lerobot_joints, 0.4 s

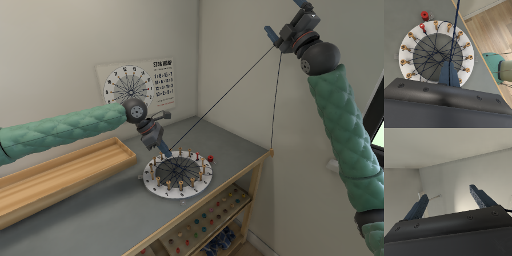R joints 50 39 -8 117 25 -29 -60, 804 -349 597, 77 27 57, 54 20 -82, 100. L joints 85 41 -83 107 102 -68 147, 745 24 125, -4 -50 -86, -100 10 -1, 0. Torso joints 562. Base. Head -6 28. Camera 154 -11 550, 88 -9 -47, -10 -100 0
{"right_j1.pos": 49.8, "right_j2.pos": 38.6, "right_j3.pos": -8.2, "right_j4.pos": 116.9, "right_j5.pos": 25.3, "right_j6.pos": -28.9, "right_j7.pos": -60.4, "right_grip.pos": 91, "left_j1.pos": 84.6, "left_j2.pos": 40.7, "left_j3.pos": -83.0, "left_j4.pos": 106.5, "left_j5.pos": 102.1, "left_j6.pos": -68.0, "left_j7.pos": 147.1, "left_grip.pos": 0, "t1.pos": 562.4, "forward.pos": 0.0, "left.pos": 0.0, "turn_left.pos": 0.0, "pan.pos": -5.6, "tilt.pos": 27.5}

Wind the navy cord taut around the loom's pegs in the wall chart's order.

{"right_j1.pos": 48.4, "right_j2.pos": 33.5, "right_j3.pos": -9.6, "right_j4.pos": 118.8, "right_j5.pos": 19.8, "right_j6.pos": -30.6, "right_j7.pos": -60.5, "right_grip.pos": 91, "left_j1.pos": 85.3, "left_j2.pos": 49.5, "left_j3.pos": -81.8, "left_j4.pos": 108.0, "left_j5.pos": 105.3, "left_j6.pos": -70.0, "left_j7.pos": 143.4, "left_grip.pos": 0, "t1.pos": 559.5, "forward.pos": 0.0, "left.pos": -0.1, "turn_left.pos": 0.0, "pan.pos": -5.7, "tilt.pos": 27.5}
